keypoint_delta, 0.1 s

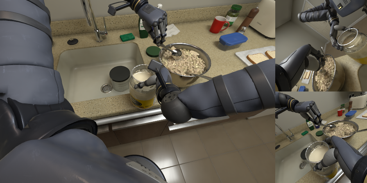R 30 352 312, -61 62 50, 63 -2 78, 88, tips 11 -6 124, 19 94 126, 4 99 125, -13 102 123, -27 92 108. L 86 289 448, 42 89 -17, -50 38 78, 0, tips 15 -39 124, 24 -51 125, 7 -51 125, -10 -43 56, -22 -42 51. Camera 1426, 0 82 57, 100 0 0

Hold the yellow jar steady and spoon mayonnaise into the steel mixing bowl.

R501497498509499513491499490t505541501i501479500m500484499r500498500l500500501 L500499498500500501500501501t506466482i495518491m497520487r500501500l500500500
